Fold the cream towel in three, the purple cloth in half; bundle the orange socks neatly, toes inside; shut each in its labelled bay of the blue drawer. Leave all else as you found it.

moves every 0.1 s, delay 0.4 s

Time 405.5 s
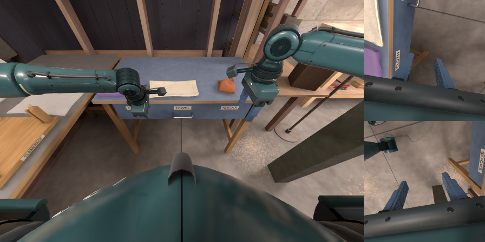C550 R554580327500600500500500600070e616530285 L466605349499590544500544410042e400537301 E500550

L538536519518500499500
L539536519519500499500
L538536519519500500500e551539498
L536532517517501500500
L523519510511501500500
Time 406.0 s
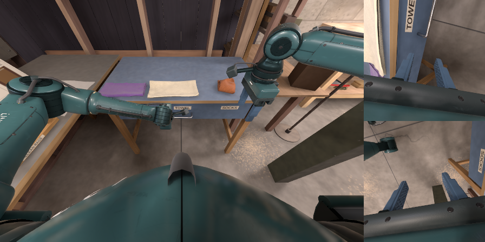C550 R554580327500600500500500600070e616529284 L486624360499571570500570429042e422556309 E500550

hold
hold
L499500501
L500501503
L500507511
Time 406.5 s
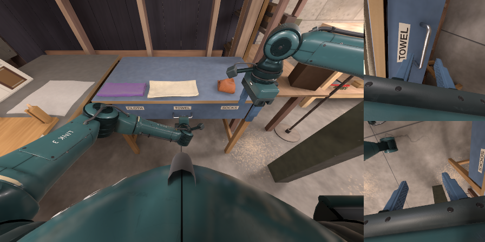C550 R554580327500600500500500600070e616529284 L502639367500551586500586449042e440570307 E500550

L500513520
L500516524
L500516525
L501515525
L500514523
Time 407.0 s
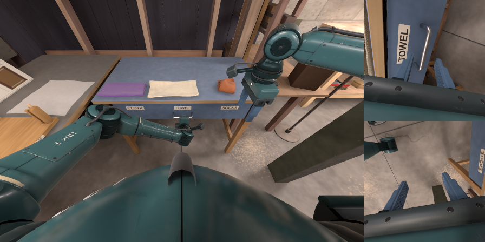C550 R554580327500600500500500600070e617529285 L502641371500550587500587450042e443572307 E500550

L500509514
hold
hold
L500500500500500500460
L500500500500500500460
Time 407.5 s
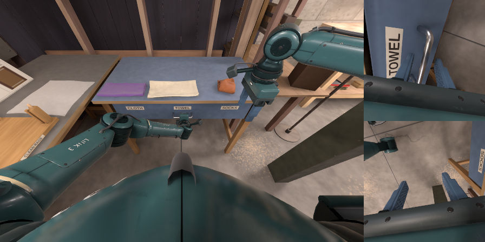C550 R554580327500600500500500600070e616529284 L502649383500550587500587450042e451577303 E500550

L500500500500500500460
hold
hold
L500501499
hold
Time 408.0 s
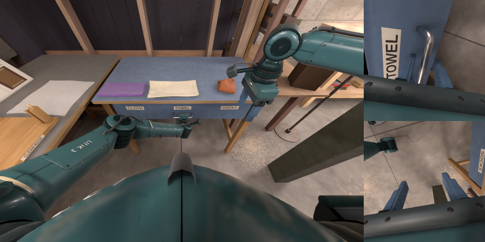C550 R554580327500600500500500600070e616529284 L502650384500550587500587450026e452577303 E500550

hold
L500502486e494497502
L500502472e486496503
L500502459497502499500e479496504
L500503453494503498500e477496504
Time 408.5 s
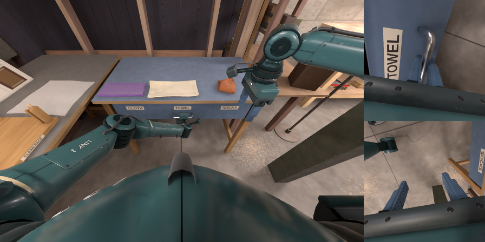C550 R554580327500600500500500600070e616529285 L502649384500550587501587450012e451577303 E500550

L501503449493504498500
L501503444492504497500
L501503442491505497500
L501503441491505496500e480500498
L500503440491504496500e483500498
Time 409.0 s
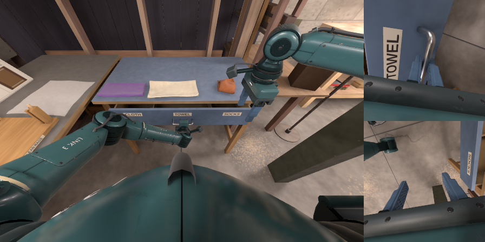C550 R554580327500600500500500600070e616529284 L502649365504554584501584446012e441575305 E500550

L500503440490504496500
L500503440490504496500
L500503439490504496500e489508493
L500503439491505496500e492509493
L500503440491505496500e493510493
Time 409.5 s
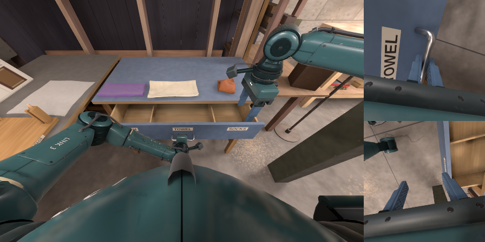C550 R554580327500600500500500600070e616529284 L503650339513564576501576435012e433575304 E500550

L500503443491504497500e495512492
L500503448492504498500e498513491
L499503456495503499500e502513491
L499502462e505513492
L499502475
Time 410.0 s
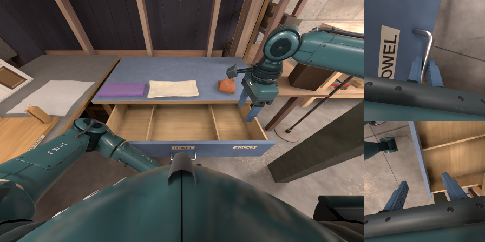C550 R554580327500600500500500600070e616529284 L504650307524574563501565424012e428581300 E500550

hold
hold
hold
L499502495499501501516
hold
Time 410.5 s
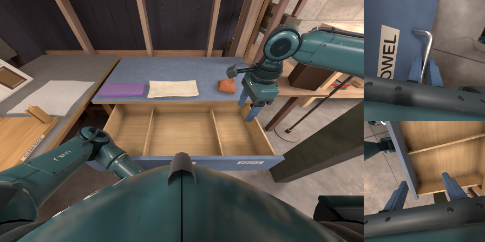C550 R554580327500600500500500600070e616529284 L504650294526575561501563422012e429585297 E500550

hold
L500500499499500500500
hold
hold
R505504512503500500500 L496491498496501499500
R515510533507501500500 L490474493489502498500
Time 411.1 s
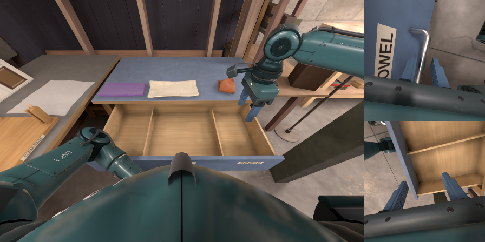C550 R554580327500600500500500600070e616529284 L504651293526576560500562421028e429586297 E500550

R522515549510502500500 L485461493485500500500e475469513
R524517553511501500500 L481455499486498505500e481464515
R524516553511501499500 L480456507487497508528e483463514
R523516553511501499500 L480457516489497508500e481461511
R523516554512502499500 L480460525491497507500e479459507
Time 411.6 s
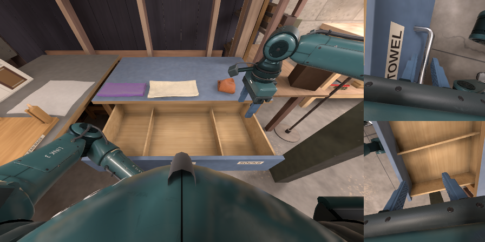C550 R560584339500600509501491600070e617532285 L500641291527583548500550414028e422578300 E500550

R524516554512502500500 L482465532494498506500e478461503
R524516553512501500500 L484470537495498505500e480465500
R524516554512501499500 L484471539496498505500
R518512542509501499500 L485471540496499504500
R508505520505500500500 L484471541496499504500
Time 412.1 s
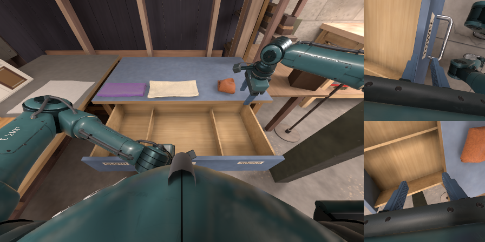C550 R571591365501596527504473596070e614535288 L491620299515593534500534406028e413561305 E500550

R502501505 L484471540496499504500
L485471540496499505500
L485471541496498505500
L485471541496498504500
L488477531498499503500
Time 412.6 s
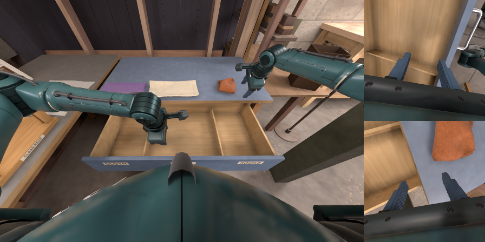C550 R580597385502592540505460592070e609540294 L482604320507596527500527404056e404544304 E500550

L494489514
L498498503500500501500
hold
hold
hold
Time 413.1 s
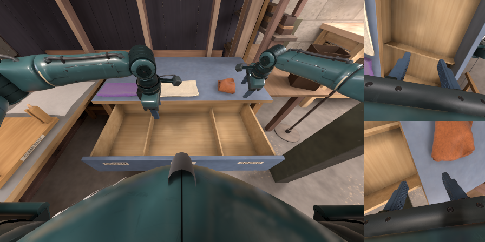C550 R580597385502591540505460591070e609540294 L475589340500598521500521402056e404535304 E500550

B501500500
B509504500
B522512500
B534519500
R498501502 B539522501
B536520501
B525514500
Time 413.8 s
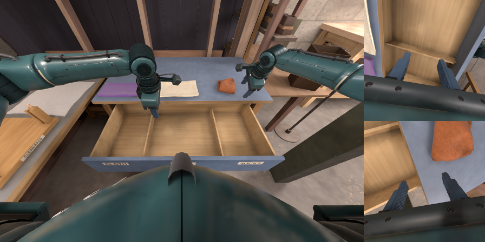C550 R580597385502591541505459591070e607540296 L475589340500598521500521402056e402535306 E500550

B511506500
hold
hold
hold
hold
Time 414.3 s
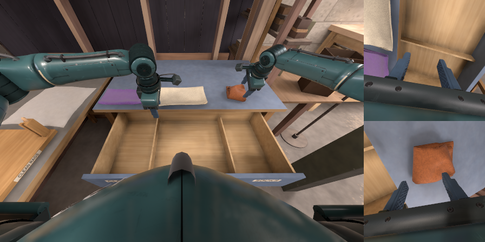C550 R580597384502592540505460591070e609540293 L475590339500598520500520402056e404535303 E500550

hold
R500503500
R498517500
R497531499
R498531499
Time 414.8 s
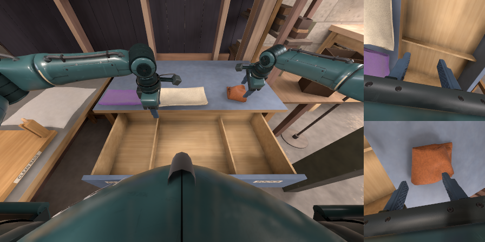C550 R580597385502591540505459591070e609540294 L475590340500598521500521402056e404535304 E500550

R499524500
R499520500
R499520500500500500460
R500512503500501500460
R501511506501500500460
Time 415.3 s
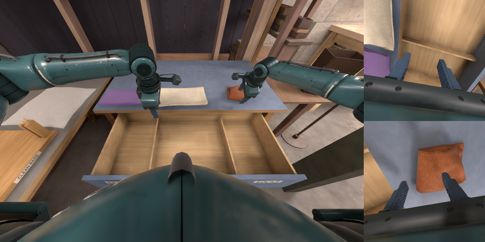C550 R579608385502591540505460591070e608545294 L475590339500598521500521402056e404535304 E500550

R501510510501500500460
R501510511502500499460
R501510511502501499460
R501509510
R501510511501500500500
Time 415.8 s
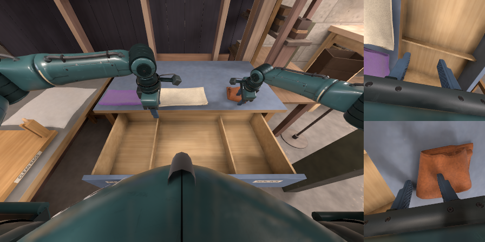C550 R579614386502592539505461592040e606548296 L475590340500598521500521402056e404536304 E500550

R501510509
R502510507
R502511506
R501511504
R501511501
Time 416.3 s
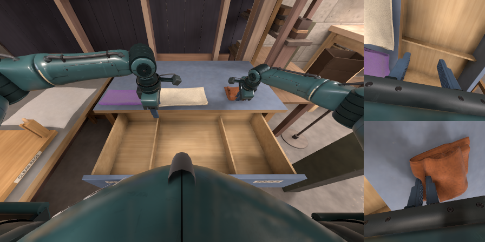C550 R579615390502591541505459591008e603549298 L475590340500598521500521402056e404535304 E500550

hold
hold
R501491488e512489492
R502471476e525479483
R503459466e531478476
R503460459498499500500e531480472
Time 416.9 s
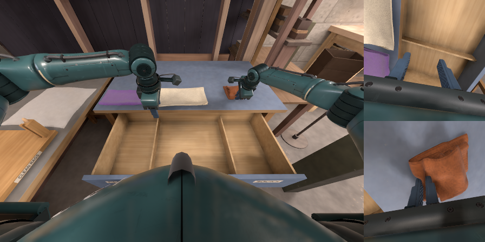C550 R579615393502591542506458591008e601550300 L475590340500598521500521402056e404535304 E500550

R504470454497498501500e531484468
R506480448496498501500e530490464
R508488445496497500500e527495462
R508498447495496500500e522498464
R507521460493498501500e514504476
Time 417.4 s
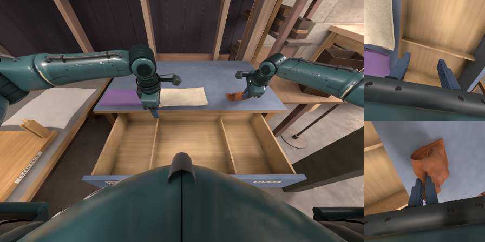C550 R580600376502592540504460592007e613542290 L475590340500598521500521402056e404536304 E500550

R506542475492499501500e505508491
R505553489493499500500
R504554496494500500500
R503555493494500500500
R502551487494500500500
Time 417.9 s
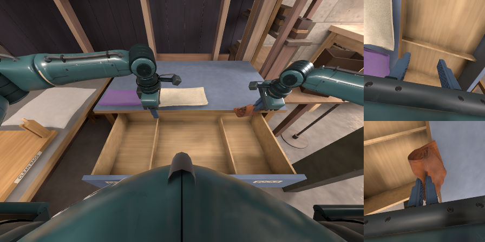C550 R584605351500595530500470595007e625541272 L475590340500598521500521402056e404535304 E500550

R502542478495500500500
R501533469495500500500
R501526463495500500500
R500523461495500500500e505502490
R500522461494500500500
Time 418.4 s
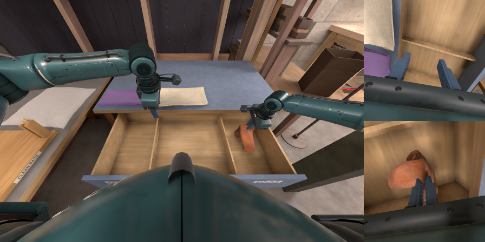C550 R586633345500598519500481598007e623549276 L475590339500598521500521402056e404535304 E500550

R500521462494500500500
R500513476
R500504492
hold
hold
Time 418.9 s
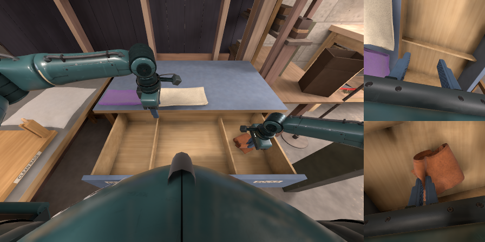C550 R586646325500600510500490600007e626552269 L475590340500598521500521402056e404535304 E500550

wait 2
R499500501500499500540
R499500500500500500540
R500500500500500500540
R501500500500500500534
hold
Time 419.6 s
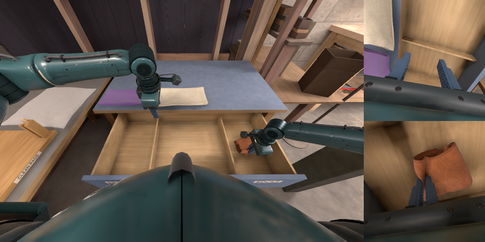C550 R586647323500600509500491600008e626552269 L475590340500598521500521402056e404535304 E500550

R500500500
hold
hold
L500500500500500500492
R499494493 L498506514
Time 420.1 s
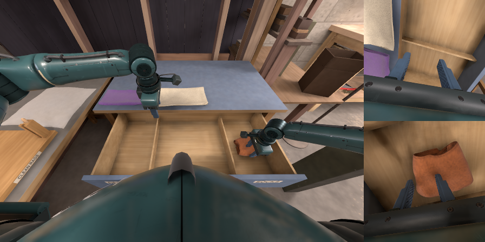C550 R586647323500600509500491600053e626552268 L475590340500598521500521402056e404535304 E500550

R499484482 L495514536499499500500
R498469485501500500500 L493520550499498500500
R496455497502500500493 L493522553499497500500
R492448509503500500500 L493522554
R487449516503500500500 L492521554500498500500e526510510
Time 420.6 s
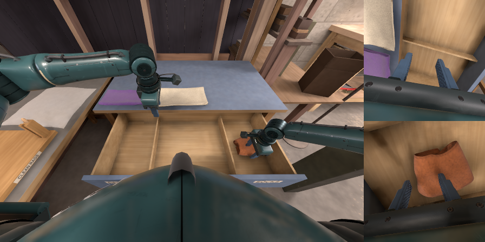C550 R586645320500600509500491600056e628550265 L474591344500598520500520402048e405537305 E500550

R480454523502500500500e495490516 L494516540e522506508
R471459531502499500500 L498507519
R465464538
R462470540501499500500 L500500500
R460474542501499500500
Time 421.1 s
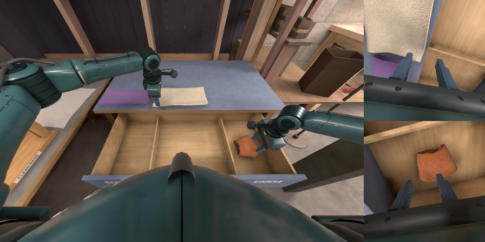C550 R582620322500599514500486599049e629543262 L470602372499598518505518402048e418542310 E500550

R460478542501499500500
R458484543501499500500e463494543
R457490545502499500500e458494541
R457497545502498500500
R457504545502498500500
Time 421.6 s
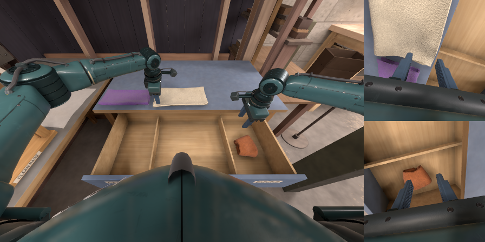C550 R562603343500599516498484599049e616540286 L469604374499598519505519402048e418543310 E500550

R457509546502499500500
R457509546502499500500
R468507533502499500500
R486504515
hold
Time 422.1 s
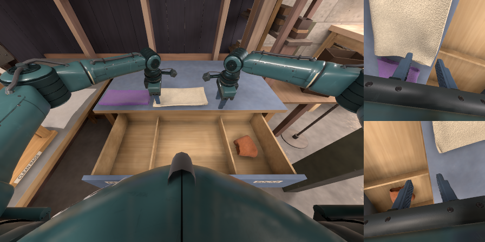C550 R538601366499599517496483598049e589541306 L469604374499598519505519402048e418543310 E500550

hold
hold
R500501500
hold
R500501500
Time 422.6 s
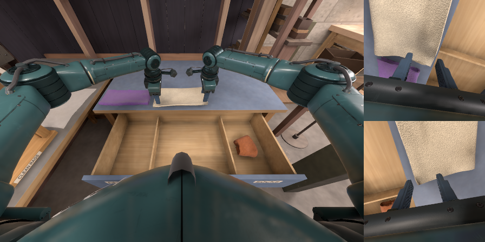C550 R527603378499598519495481598049e577543311 L469604374499598519505519402048e418543310 E500550

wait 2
R500503500500500500505 L500503500500500500496
R498516497501499500500 L499517499501499500500
R496530494502499500500e503511498 L497531498
R497533495e500512499 L497533498501499500500
R499525499500500500460 L499524500501500500460
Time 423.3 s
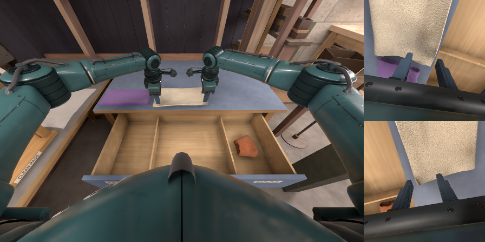C550 R528603378499598519495481598049e578543311 L469604374499598519505519402047e418543310 E500550

R500514502500500500460 L500514502500500500460
R500508505500500500460 L500507504500500500464
R500508511501500500460 L500507506
R500508511501500500464 L500508505
R500508510 L499509504
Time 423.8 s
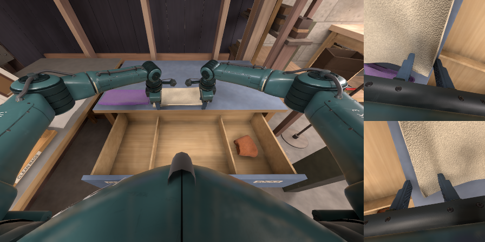C550 R526615376499598520494480598051e577548311 L469616374498598521506521402032e418549310 E500550

R500509507 L499510505
R501510508 L499511506
R501511508 L498511506
L498511505
L498511503
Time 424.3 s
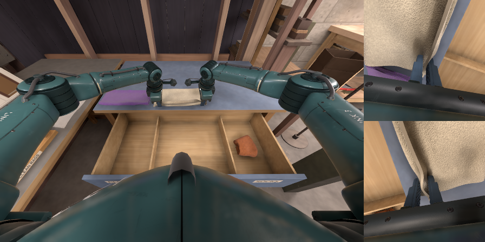C550 R526615380498598522494478597014e574549312 L469616377499598522506522403008e420550311 E500550

hold
hold
hold
R501492489502500500500 L498493488502500500500
R501474476505500500500 L498474476505500500500
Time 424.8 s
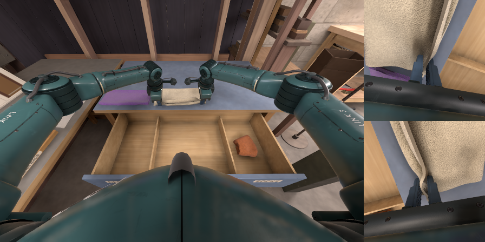C550 R526615382498598522494478597014e572549313 L469616379499598522506522403008e421550311 E500550

R501460469507500501500e537475490 L499459469507500500500e467474490
R502453469507501501500e532472490 L501453469507500501500
R504454470 L502455472503501501500
R507456471499503500500 L505456476500502500500
R514463471495504500500 L512463478496504500500
R520477472492505499500 L518477481492505501500
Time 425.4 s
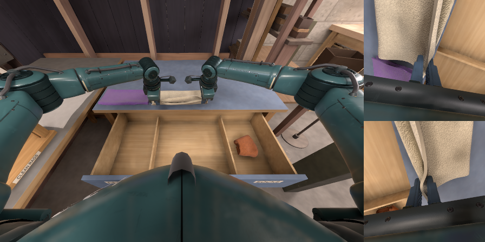C550 R526603371498595530494470595012e587540308 L469603368499595530506530405007e409541307 E500550

R522507482492504499500 L521508489492503500500
R520536493493501500500 L519537496493501500500
R517552499494500500500e507521497 L516552499495501500500
R514553499496500500500e503520498 L513554500496500500500e508515502
R509552499e500522499 L508553499e512524503
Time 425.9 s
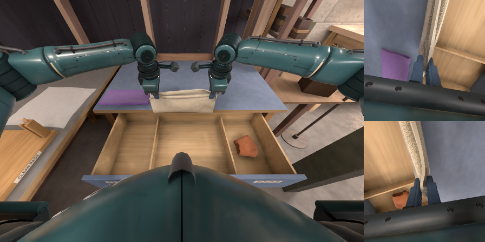C550 R532586357499596526499474596012e596533303 L474586357500597526501526403007e408534306 E500550

R505553497e498524499 L505553498e508532500
R502550490499500500500e499522498 L502551491e504528498
R500543482 L500544482499501500500e499521496
R500535473499500500500 L499536472498501500500e495517495
R500528467498500500500 L499528467498500500500
